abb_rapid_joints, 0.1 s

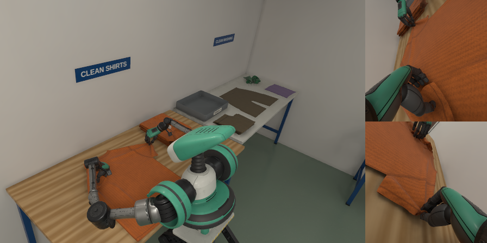R joints 73 44 -49 58 94 -66 -68, 678 -310 830, 22 -3 -98, 43 90 7, 0, tips 15 38 125, 21 51 126, 4 50 125, -13 47 122, -28 49 110. L joints 74 38 -59 79 83 -65 -46, 629 139 822, 16 8 -98, -29 96 3, 49, tips 15 -14 124, 21 -79 125, 4 -79 125, -12 -79 121, -28 -81 109. Torso joints 181. Base. Camera -381 822 1964, 49 -70 -51, -77 -63 11
T_ROB_R: MoveAbsJ [72.9,44.4,-49.2,58.3,94.0,-65.5,-68.1], vmax, fine, tool0;
T_ROB_R: g_MoveTo 0.0;
T_ROB_R: Set_thumb [14.6,37.9,125.3];
T_ROB_R: Set_index [21.4,51.3,125.9];
T_ROB_R: Set_middle [4.4,50.2,124.9];
T_ROB_R: Set_ring [-12.6,47.4,122.0];
T_ROB_R: Set_little [-28.0,49.3,109.5];
T_ROB_L: MoveAbsJ [73.9,38.3,-59.4,78.7,83.0,-64.8,-46.5], vmax, fine, tool0;
T_ROB_L: g_MoveTo 49.3;
T_ROB_L: Set_thumb [14.9,-14.4,123.9];
T_ROB_L: Set_index [21.0,-78.6,125.1];
T_ROB_L: Set_middle [3.8,-78.7,125.0];
T_ROB_L: Set_ring [-12.2,-79.3,121.5];
T_ROB_L: Set_little [-27.8,-81.3,109.4];
Set_torso [181.0];
Set_base [0.0,0.0,0.0];

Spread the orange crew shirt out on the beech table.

T_ROB_R: Set_thumb [19.5,73.0,107.7];
T_ROB_R: Set_index [18.9,31.1,116.8];
T_ROB_R: Set_middle [4.9,42.0,120.5];
T_ROB_R: Set_ring [-12.6,47.3,122.0];
T_ROB_R: Set_little [-27.9,49.2,109.5];
T_ROB_L: MoveAbsJ [73.4,38.6,-59.0,78.8,83.6,-64.4,-46.9], vmax, fine, tool0;
T_ROB_L: g_MoveTo 39.2;
T_ROB_L: Set_thumb [14.9,-20.4,123.9];
T_ROB_L: Set_index [21.0,-73.6,125.1];
T_ROB_L: Set_middle [3.8,-73.7,125.0];
T_ROB_L: Set_ring [-12.2,-74.3,121.5];
T_ROB_L: Set_little [-27.8,-77.3,109.4];
Set_base [0.1,0.0,0.0];
